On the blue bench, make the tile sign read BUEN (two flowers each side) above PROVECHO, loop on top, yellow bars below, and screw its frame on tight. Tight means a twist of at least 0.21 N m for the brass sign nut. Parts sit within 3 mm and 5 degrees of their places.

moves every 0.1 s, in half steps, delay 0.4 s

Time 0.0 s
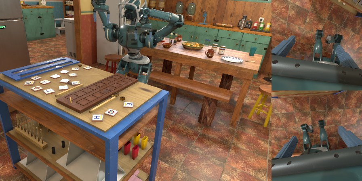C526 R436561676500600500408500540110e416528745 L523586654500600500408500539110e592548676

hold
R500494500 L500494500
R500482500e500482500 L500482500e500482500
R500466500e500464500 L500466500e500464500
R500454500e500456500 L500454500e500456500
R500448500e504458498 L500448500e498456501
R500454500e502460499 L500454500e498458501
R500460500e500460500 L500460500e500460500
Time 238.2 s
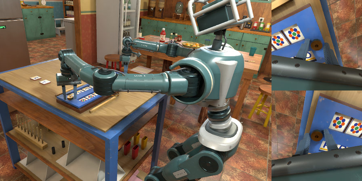C526 R495629575500600501525501403038e569582573 L429627473499600500425500434038e480579418

R500498500500392500500 L500500500501384502500
R500502500501390497500 L502502499502384499500
R500502500502390499500 L500500500502384499500
R502500499500390500500 L500500500500384500500
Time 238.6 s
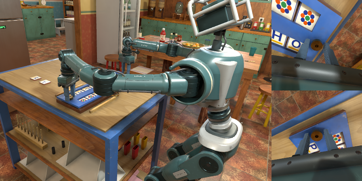C526 R495629575500600501583501445038e569581573 L429627473499600500493500400038e480578418

R501500502500392500500 L500500500500386500500
R500500500502392499500 L500500500500384500500
R500500500502392499500 L500500500500384500500e501494497
R500500500499390498500 L501500502501384502500
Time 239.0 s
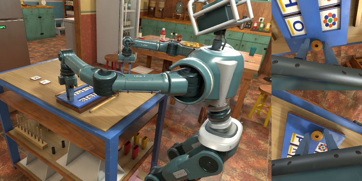C526 R495629575500600501597500525038e570581573 L429627473499600500572501431038e480579418

R500500500499398498500 L500500500501392502500
R499498498500438500500 L500502500500434500500
R500500500502478499500 L499500498500476500500
L500500500
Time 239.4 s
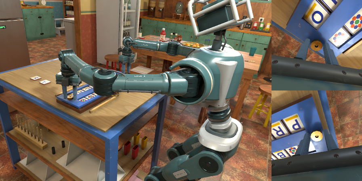C526 R495629575500600500538500592038e570580574 L429627473499600500597501523038e480579418

hold
R500500500500502500480 L500500500500502500480
hold
hold
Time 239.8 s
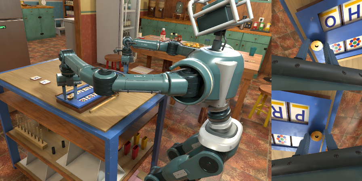C526 R495629575500600501520499598038e569580573 L429627473499600500591501542038e480579418

hold
R500500500498508501500 L500500500500508500500
R500500500498546501500 L500500500499546498500
R500500500500586500500 L500500500499586498500
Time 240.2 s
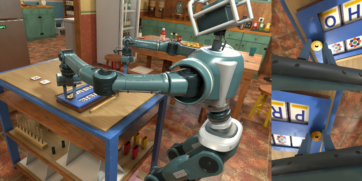C526 R495629575500600501521499598029e569580573 L429627473499600500591501541029e480579418

R500500500500604500500 L500500500500604500500
R500500500500608500500 L500500500500608500500
R500500500501608502500e500510500 L500500500499608498500
R500500500499608503500 L500500500499608498500
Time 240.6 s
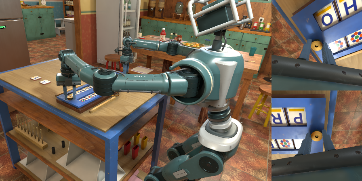C526 R495629575500600501552499585029e569580573 L429627473499600500600501508028e480579418

R500500500498608501500 L500500500500608500500
R500500500498610501500 L500500500500610500500
R500500500501608502500 L500500500498608501500
R500500500500608500500 L500500500498608501500
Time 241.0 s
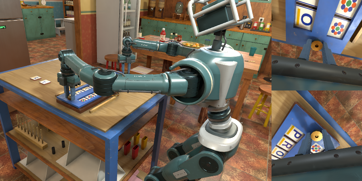C526 R495629575500600501598500519029e569581573 L429627473499600501574501432028e480579418

R500500500500608500500 L502500499497608499500
R500500500501610502500 L502500499499610498500
R500500500501608502500 L500500500499610498500
R500500500499608503500 L500500500500608500500
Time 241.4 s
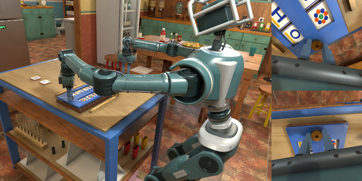C526 R495629575501600501581500441029e569582573 L429627473499600501500501400028e480579418

R500500500501608502500 L500500500500608500500
R500500500500608500500 L500500500500608500500
R500500500500608500500 L500500500500608500500
R500500500500610500500e498510496 L500500500498608501500
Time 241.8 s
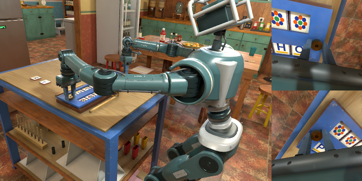C526 R495629575500600501500501400029e569583573 L429627473499600501420500441028e480579418

R500500500498608501500 L500500500498608501500e499494498
R500500500498608501500 L500500500499608498500
R500500500500610500500 L500500500499610498500
R500500500500608500500 L500500500500610500500
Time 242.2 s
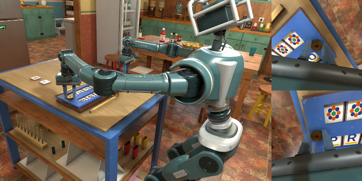C526 R495629575500600501427501432029e569584573 L429627473499600500402499518028e480579418

R500500500501608502500 L500500500500608500500
R500502500501608502500 L500500500498608501500
R500502500498608501500 L500500500498608501500
R500502500498608501500 L500500500497608499500
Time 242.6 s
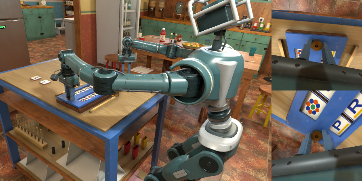C526 R495629575500600501400500498029e569585572 L429627473499600501439499579028e480578418

R500502500500608500500e497514495 L500500500497608499500
R500502500500602500510 L500500500499602498510
R500502500500564500509 L500500500500564500500
hold
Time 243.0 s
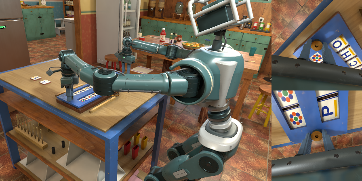C526 R495630575500600501430500572029e569586572 L429627473499600501517500599028e480578418

R500500500
R500500500500492500500 L500500500500492500500
R500500500500450500500 L500500500500450500500
R500498500500406500500 L500500500500406500500
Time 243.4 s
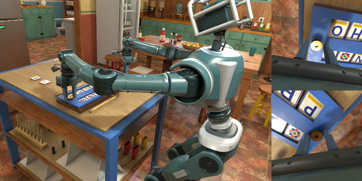C526 R495630575501600501472499596038e568588571 L429627473499600501561500579038e480578418

R500498500500386500500 L500500500500388500500e498496501
R500500500500384500500 L500500500500384500500
R500500500500384500500 L500500500500382500500
R500500500500382500500 L500502500501382502500
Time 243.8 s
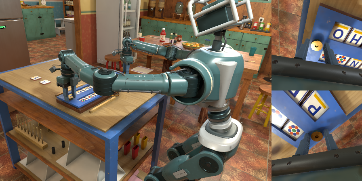C526 R495630575501600501439500580038e568587571 L429627473499600501529500596038e480579418

R500500500500382500500 L500500500501384502500
R500500500502384499500 L500500500503384501500
R500500500500384500500 L500500500502384499500
R500498500500384500500 L500500500500384500500
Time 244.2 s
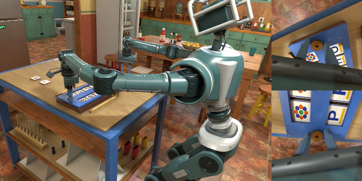C526 R495630575500600501400500503038e569586572 L429627473499600500444499583038e480578418

R498498501500384500500 L500500500500384500500e501496497
R500500500500382500500 L500500500501382502500
R500502500502382499500 L500500500501384502500
R500500500502382499500 L500500500500384500500
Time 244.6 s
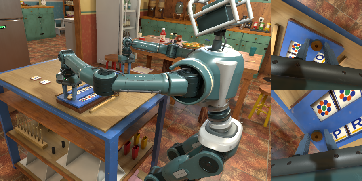C526 R495630575500600501434501425038e569584573 L429627473499600500400499509038e480579418

R500500500500384500500 L500500500500382500500
R500500500500384500500 L500500500501384502500
R500500500500384500500 L502500499501384502500
R500500500500384500500 L500500500502384499500
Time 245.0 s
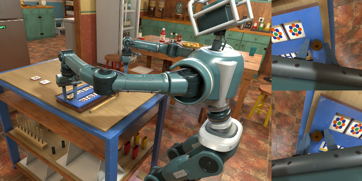C526 R495630575500600501518501402038e569583573 L429627473499600500431500428038e480579418

R500500500502384499500 L500500500502384499500e498496501
R500500500501384497500 L500500500500384500500
R500500500501382497500 L500500500501382502500
R500500500500382500500 L500502500501384502500
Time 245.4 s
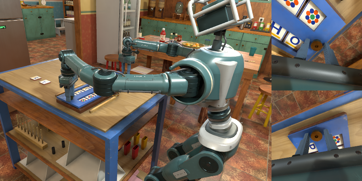C526 R495630575500600501588501452038e570582573 L429627473499600501512501401038e480579418

R500498500500382500500 L500500500500384500500
R500498500500384500500 L500500500500384500500
R500500500500384500500 L500500500500382500500
R500502500502390499500 L500500500502390499500
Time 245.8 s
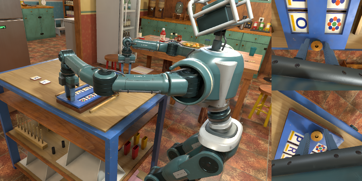C526 R495630575500600501592500538038e569581573 L429628473499600501585501447038e480579418

R500500500502432499500 L500500500500432500500
L500500500500478500500
R500500500500496500500
L500500500
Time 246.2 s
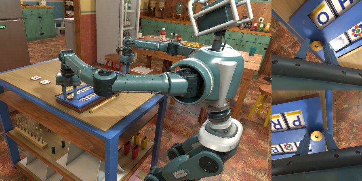C526 R495630575500600501530499595038e570580574 L429627473499600500595500530038e480580418

L499500498500500500500
R500500500500502500480 L500500500500500500480
L500500500
hold
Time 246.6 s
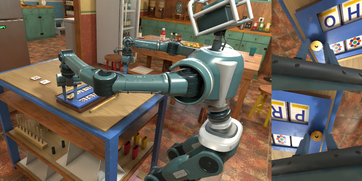C526 R495630575500600501520499598038e570580574 L429627473499600500592500540038e480580418

hold
R500500500500508500500 L500500500500508500500
R500500500500546500500 L500500500500546500500
R500500500500586500500 L500500500500586500500
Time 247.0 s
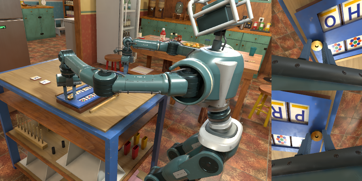C526 R495630575500600501521499598030e570580574 L429627473499600500592500540027e480580418

R500500500498604501500e499512498 L500500500500604500500
R500500500498606501500 L500500500500608500500
R500500500498608501500 L500500500498608501500
R500500500498610501500 L500500500498608501500
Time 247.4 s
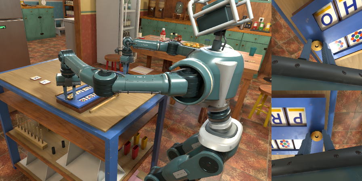C526 R495630575500600501561499579029e569580574 L429627473499600501600501496027e480580418

R500500500499608503500 L500500500497608499500
R500500500501608502500 L500500500497608499500
R500500500500608500500 L502500499500608500500
R500500500498608501500 L502500499499610498500
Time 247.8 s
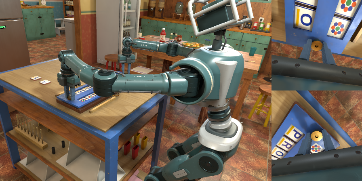C526 R495630575501600501598499519029e569581573 L429627473499600501573501431027e480579418

R500500500499608503500 L502500499497608499500
R500500500501610502500 L502500499498608501500
R500500500500608500500 L502500499499608498500
R500500500500608500500 L502500499497610499500
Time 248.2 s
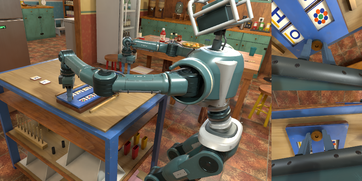C526 R495630575500600501581500441029e569582573 L429628473499600501499501400027e480579418

R500500500501608502500 L502500499497610499500
R500500500501608502500e501500502 L502500499500608500500e500492500
R500502500500608500500e498510496 L502500499500608500500
R500502500498608501500 L502500499497608499500
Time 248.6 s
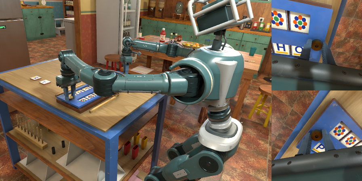C526 R495630575500600501512501401029e569583573 L429628473499600501426500433027e480579418

R500502500498610501500 L500500500497608499500
R500502500500608500500 L500500500499608498500
R500500500500608500500 L500500500500608500500
R500500500500608500500 L500500500499608498500
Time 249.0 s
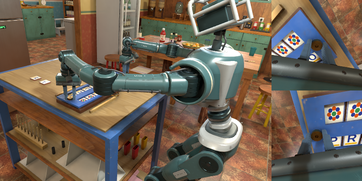C526 R495630575500600501435501424029e569584573 L429628473499600501400499510027e480578418

R500500500501608502500 L500500500499608498500
R500502500501608502500 L500500500498608501500
R500502500498608501500 L500500500498608501500
R500502500498608501500 L500500500497608499500
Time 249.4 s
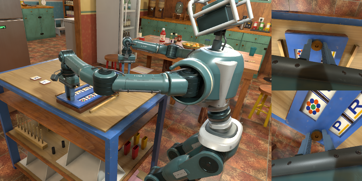C526 R495630575500600501400501496029e569585572 L429628473499600501439499580027e480578418

R500502500499608503500 L500500500497608499500
R500502500500602500510 L500500500497602499511
R500500500500564500509 L500500500500564500500
hold
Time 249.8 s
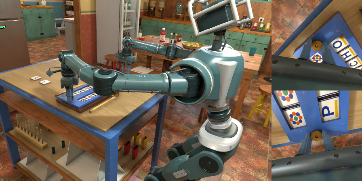C526 R495630575500600501429500571029e568587572 L429628473499600501517499599027e480578418

L499500498498502501500
R500500500500492500500 L500500500498492501500
R500502500500450500500 L500500500500450500500
R500500500500406500500 L500500500500406500500
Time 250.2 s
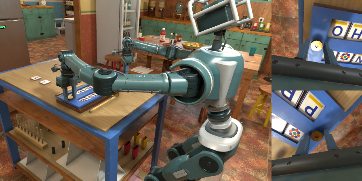C526 R495630575500600501471499596038e568588572 L429628473499600501561500579038e480579418

R500498500500388500500 L500500500500386500500
R500498500500384500500 L500500500500384500500e499496498
R500500500502382499500 L500502500503384501500
R500500500502382499500 L500500500503382501500
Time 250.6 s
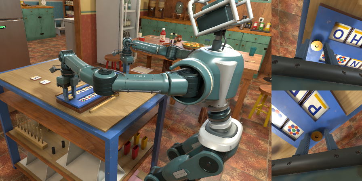C526 R495630575500600501438499579038e569587572 L429628473499600500529500596038e480579418

R499500498500384500500 L500500500500382500500
R500500500500384500500 L500500500500384500500
R501500502502382499500e500502500 L500500500501382502500
R500500500500384500500 L500500500501384502500
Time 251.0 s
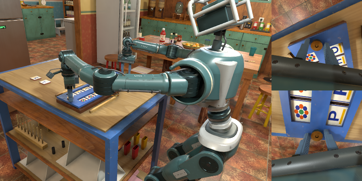C526 R495630575500600501400500502038e569585572 L429628473499600501444499583038e480578418

R499500498500384500500 L500500500502384499500
R498500501502384499500 L500500500502382499500
R500500500502382499500 L502500499500382500500e499494498
R500500500500382500500 L500500500500384500500
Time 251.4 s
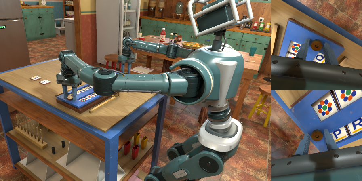C526 R495630575500600501436500423038e569585573 L429628473499600500400499508038e480579418

R501500502499384498500 L500500500501384502500
R500500500501384497500 L500500500501382502500
R499500498500384500500 L500500500500384500500
R500500500500384500500 L500500500500384500500
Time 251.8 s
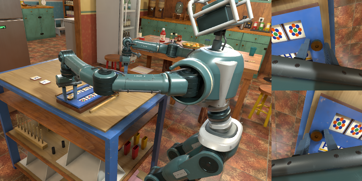C526 R495630575500600501519501402038e569583573 L429628473500600500431500428038e480578418

R501500502500384500500 L500500500500382500500
R500500500500382500500 L500500500500382500500
R500500500500382500500 L500500500501384502500
R500500500502384499500 L500500500501384502500
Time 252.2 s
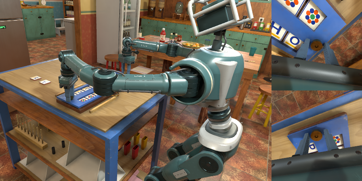C526 R495630575500600501588500453038e569582573 L429628473499600500513500401038e480579418

R500500500502384499500 L500500500500382500500
R500500500501384497500 L500500500502384499500e498494501
R500500500499384498500 L500500500501384502500
R500498500500392500500 L500500500501390502500
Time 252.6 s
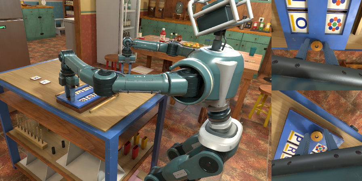C526 R495630575500600501592500539038e570581574 L429628473499600500585501448038e480579418

R501500502500432500500 L500500500500432500500
R500500500
R499500498500496500500 L500500500
L500500500502500499500
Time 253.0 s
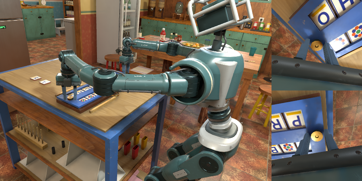C526 R495630575500600501524499597038e569580574 L429628473499600500593501537038e480579418

hold
R500500500500502500480 L500500500500500500480
hold
hold
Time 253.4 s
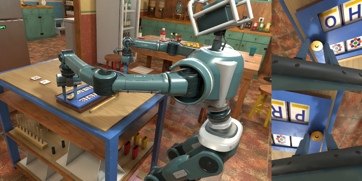C526 R495630575500600501520499598038e569580573 L429628473499600501591501541038e480579418

hold
R500500500500506500500 L500500500500508500500
R500500500500544500500 L500500500500546500500
R500500500500588500500 L500500500500586500500
